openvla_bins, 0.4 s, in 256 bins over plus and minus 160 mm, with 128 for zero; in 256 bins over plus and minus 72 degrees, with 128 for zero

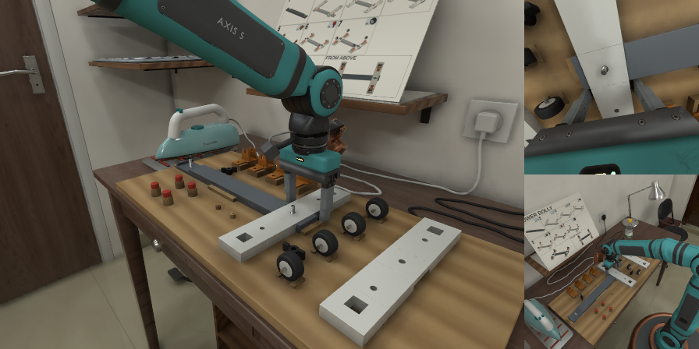R 89 65 604, 2 92 38, -66 -27 70, 76. Camera 1084, -2 -92 -38

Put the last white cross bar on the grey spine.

132 100 112 128 128 128 177
